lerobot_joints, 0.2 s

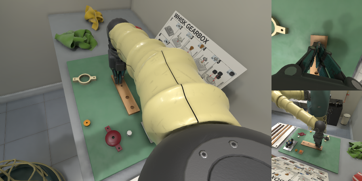R joints 106 26 63 93 105 70 5, 792 -41 872, 0 0 -100, 83 -56 0, 6. Torso joints 586. Base. Camera 498 -362 1361, 49 35 -80, 70 -71 12
{"j1.pos": 106.5, "j2.pos": 26.1, "j3.pos": 63.1, "j4.pos": 92.7, "j5.pos": 104.6, "j6.pos": 70.2, "j7.pos": 4.7, "grip.pos": 6, "t1.pos": 586.3, "forward.pos": 0.0, "left.pos": 0.0, "turn_left.pos": 0.0}

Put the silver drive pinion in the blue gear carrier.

{"j1.pos": 107.5, "j2.pos": 26.4, "j3.pos": 63.5, "j4.pos": 92.9, "j5.pos": 105.4, "j6.pos": 71.1, "j7.pos": 4.4, "grip.pos": 0, "t1.pos": 586.3, "forward.pos": 0.0, "left.pos": 0.0, "turn_left.pos": 0.0}
